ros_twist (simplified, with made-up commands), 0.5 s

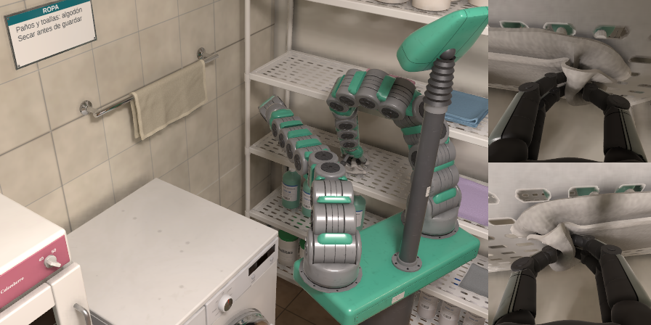R 560 -355 788, 31 -49 -81, 91 41 9, 7, tips 0 -16 145, 12 8 145, -12 7 147. L 805 -263 789, 5 -60 -80, 96 26 -14, 6, tips 0 16 144, 12 -8 146, -12 -5 147. Camera -899 1138 2051, 71 -46 -53, -55 -84 0

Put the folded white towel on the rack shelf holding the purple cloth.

right_twist: {linear: {x: 0.000, y: 0.001, z: -0.007}, angular: {x: 0.00, y: 0.00, z: 0.00}}
right_gripper: {position: 0.000}
right_thumb: {thumb_x: 0.000, thumb_y: 0.000, thumb_z: 0.000}
right_index: {index_x: 0.000, index_y: 0.000, index_z: 0.000}
right_middle: {middle_x: 0.000, middle_y: 0.000, middle_z: 0.000}
left_twist: {linear: {x: 0.001, y: -0.001, z: -0.004}, angular: {x: 0.00, y: 0.00, z: 0.00}}
left_gripper: {position: 0.000}
left_thumb: {thumb_x: 0.000, thumb_y: 0.000, thumb_z: 0.000}
left_index: {index_x: 0.000, index_y: 0.000, index_z: 0.000}
left_middle: {middle_x: 0.000, middle_y: 0.000, middle_z: 0.000}
